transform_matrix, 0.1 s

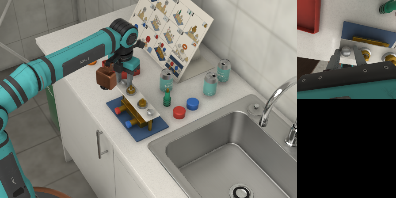R 469 285 107, 0 0 -100, 73 -68 0, 38. Camera 318 -1035 1335, 13 70 -71, 99 -17 2
matrix: 0.679 0.734 0.001 0.469 0.734 -0.679 -0.002 0.285 -0.001 0.001 -1.000 0.107; gripper: 0.038

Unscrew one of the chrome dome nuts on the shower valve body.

matrix: 0.679 0.734 0.001 0.469 0.734 -0.679 -0.001 0.285 -0.001 0.001 -1.000 0.107; gripper: 0.013
